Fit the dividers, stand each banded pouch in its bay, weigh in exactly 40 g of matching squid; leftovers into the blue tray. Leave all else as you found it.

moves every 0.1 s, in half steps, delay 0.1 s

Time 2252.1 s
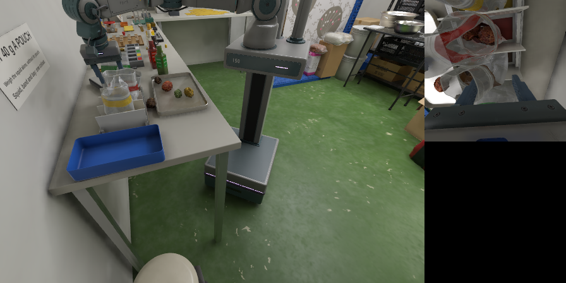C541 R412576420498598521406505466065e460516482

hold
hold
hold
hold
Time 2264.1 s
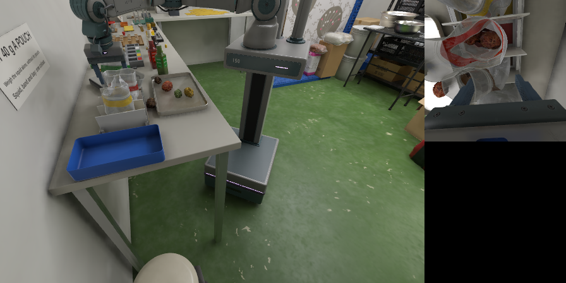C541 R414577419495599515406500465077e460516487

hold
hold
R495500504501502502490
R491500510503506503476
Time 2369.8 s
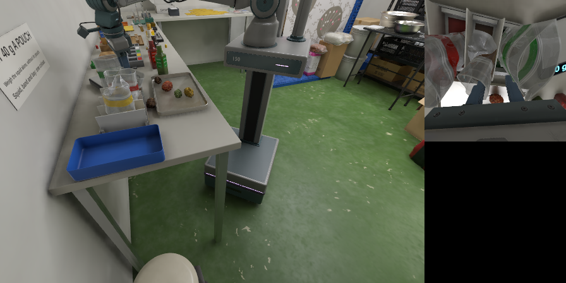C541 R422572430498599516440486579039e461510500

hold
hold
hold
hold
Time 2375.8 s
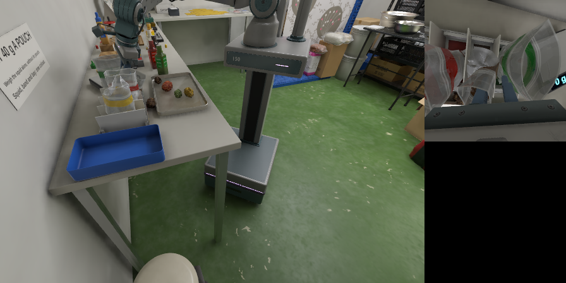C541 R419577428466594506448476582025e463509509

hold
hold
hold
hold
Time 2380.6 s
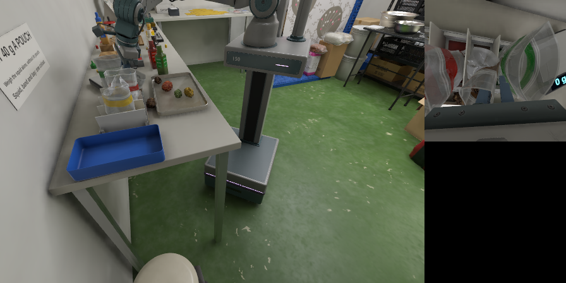C541 R419577428466594505448477582014e463509509

R500500500500500500497
R500500500500500500497
R500500500
R500500500500500500497
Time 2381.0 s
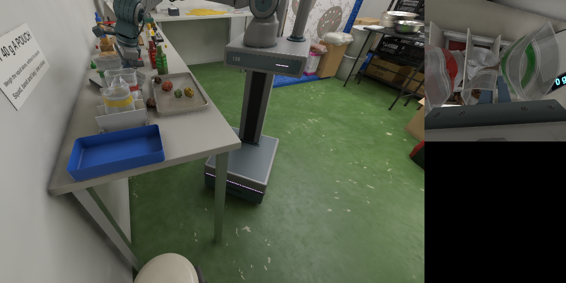C541 R419578428466594505448477582009e463509509

hold
R500500500500500500497
hold
hold
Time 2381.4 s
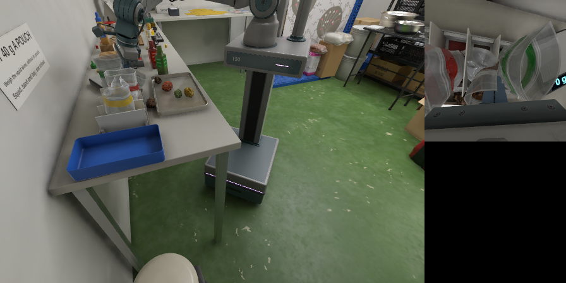C541 R419578428466594505448477582000e463509509

hold
hold
hold
hold
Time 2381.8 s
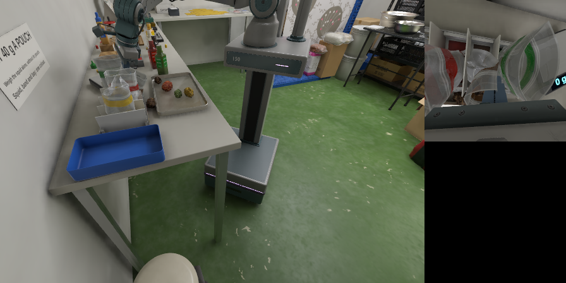C541 R419578429466594505448476582000e463509509

hold
hold
hold
hold
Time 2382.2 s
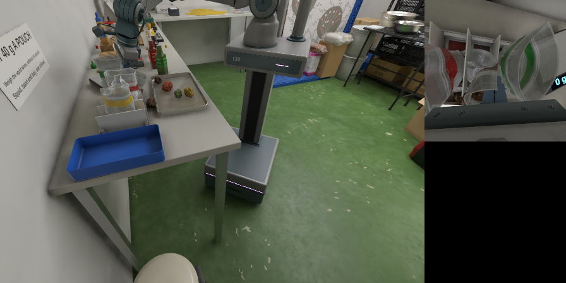C541 R419578429466594505448476582000e463509509

R503472497499498498500e502494504
R505444496497498497500e504478505
R508414499498498495500e508464508
R513404501500500489500
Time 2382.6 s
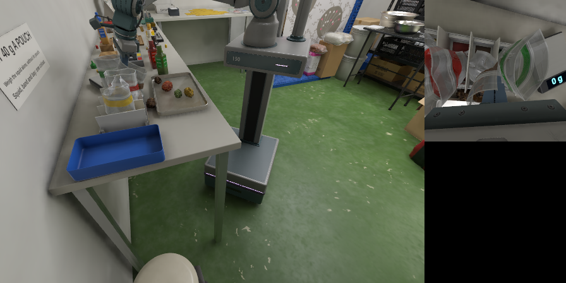C541 R420570428467594504447478582000e463507510

R516412502501500488500
R514434503501500493500
R510464502
R503488501501500497500
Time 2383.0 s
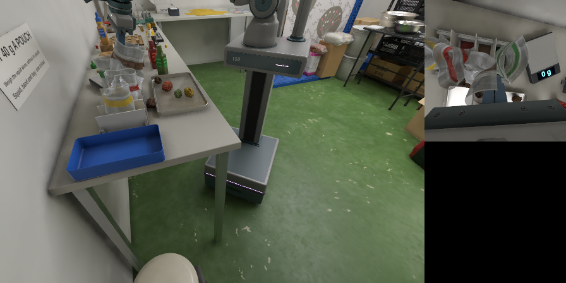C541 R422554428472596504445481581000e465499510

R500500500
hold
hold
hold
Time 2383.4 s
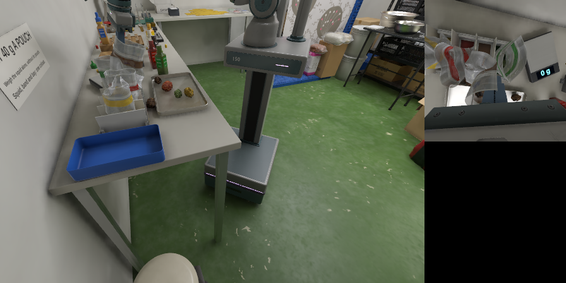C541 R423554428473596504445481581000e465498510

hold
hold
hold
hold
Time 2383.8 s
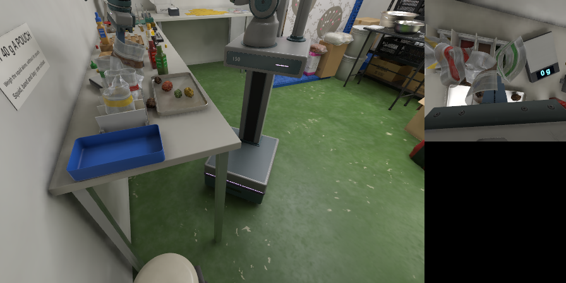C541 R422554429473596504445481581000e465498510

hold
hold
hold
hold
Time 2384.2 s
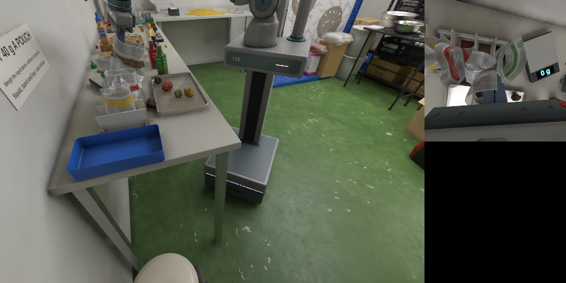C541 R422554428473596504445481581000e465498510

hold
hold
hold
hold
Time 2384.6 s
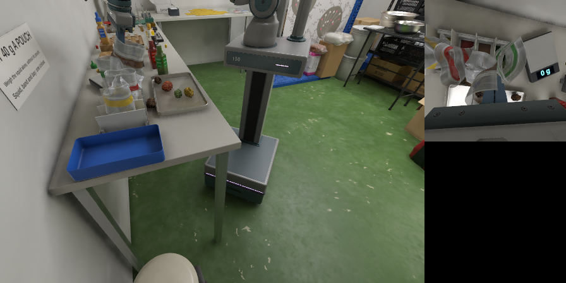C541 R422554428473596504445481581000e465498510

hold
hold
hold
hold
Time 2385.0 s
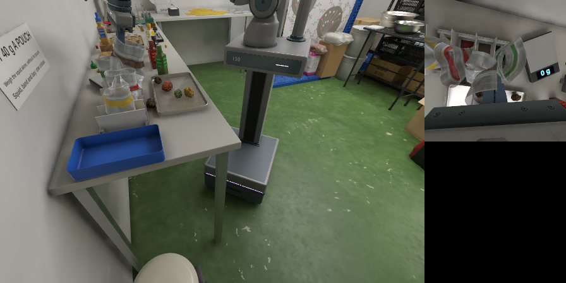C541 R422554428473596504445481581000e465498510

hold
hold
hold
hold
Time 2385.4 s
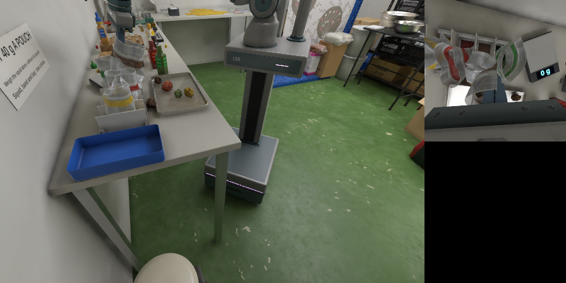C541 R422554428473596504445481581000e465498510

hold
hold
hold
hold
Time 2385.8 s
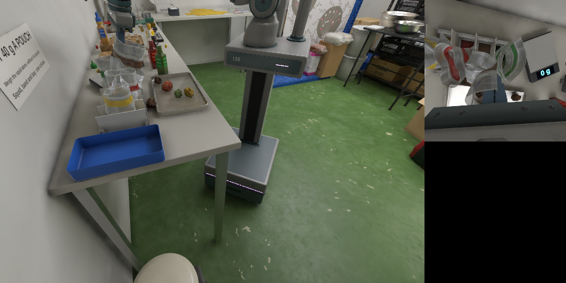C541 R422554428473596504445481581000e465498510

hold
hold
hold
hold
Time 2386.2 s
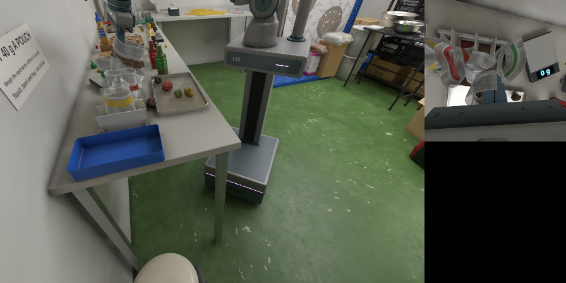C541 R422554428473596504445481581000e465498510

hold
hold
hold
hold
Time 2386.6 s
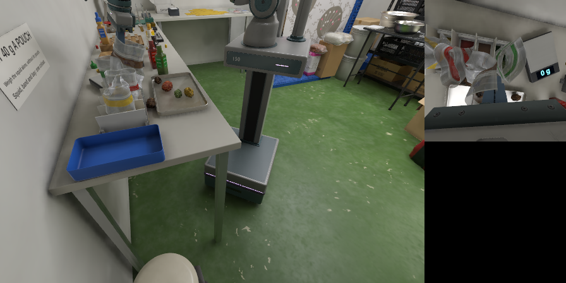C541 R422554428473596504445481581000e465498510

hold
hold
hold
hold
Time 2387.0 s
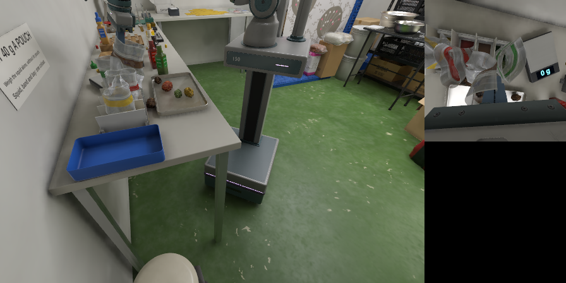C541 R422554428473596504445481581000e465498510

hold
hold
hold
hold
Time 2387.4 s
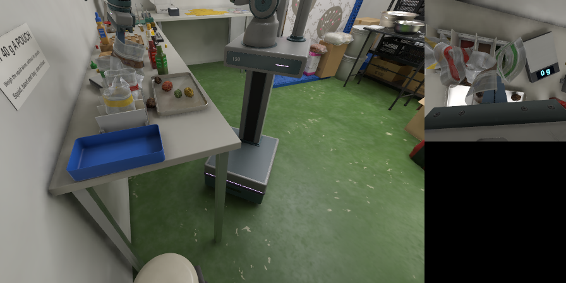C541 R422554428473596504445481581000e465498510

hold
hold
hold
hold
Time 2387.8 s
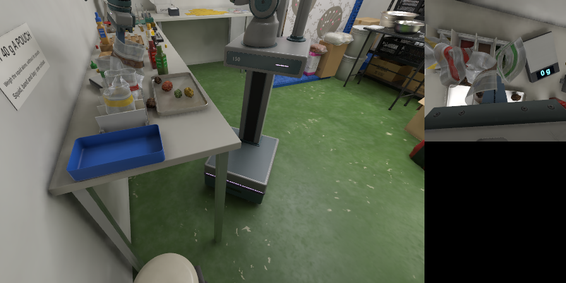C541 R422554428473596504445481581000e465498510

hold
hold
hold
R529500507498504496500e502504514
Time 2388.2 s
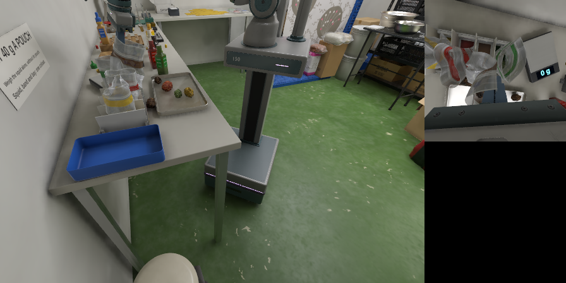C541 R422554428473596504445481581000e465498510

R558500514494510492500e507504530
R582502517491518489500e510502537
R586504513490524487500e510500533
R572506506491530489500e506504524
